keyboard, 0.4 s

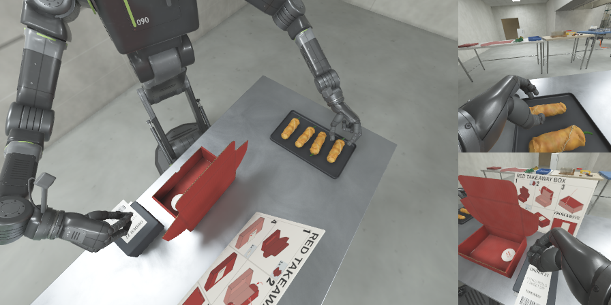R -268 575 124, 34 82 46, 81 0 -59, 0, tips 15 41 124, 24 50 125, 6 50 125, -10 41 61, -22 40 55. L 428 687 439, -9 79 -60, -87 24 44, 43, tips 15 -18 125, 24 -76 125, 6 -76 125, -10 -41 66, -21 -39 59. Base. Camera 747, 0 87 48, 100 0 0

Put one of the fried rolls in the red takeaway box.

L> a7 f29 s20 x1
